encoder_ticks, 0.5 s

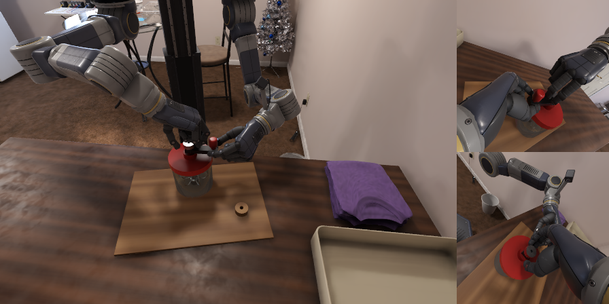R joints 31 88 -81 67 114 -76 -55, 545 -82 173, 0 0 -100, 1 100 0, 37, tips 15 21 124, 24 72 125, 6 73 125, -10 41 66, -21 39 60. L joints 8 37 -14 73 71 -72 13, 565 -20 151, -30 -86 -41, -95 33 0, 7, tips 15 -32 124, 15 -62 125, 6 -45 63, -10 -43 56, -22 -42 51. Torso joints 596. Base. Camera 1004 -111 556, -70 21 -68, 29 96 0
2405,3044,1131,2816,3345,1184,1418,37,15,21,124,24,72,125,6,73,125,-10,41,66,-21,39,60,2137,2470,1885,2882,2857,1225,2197,7,15,-32,124,15,-62,125,6,-45,63,-10,-43,56,-22,-42,51,596,0,0,2048

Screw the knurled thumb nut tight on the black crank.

2257,3054,1155,2578,3391,929,1031,37,15,21,124,24,72,125,6,72,125,-10,41,66,-21,39,60,2137,2471,1885,2885,2857,1223,2200,0,19,-69,106,24,-22,101,6,-45,63,-11,-43,56,-22,-42,51,595,0,0,2048
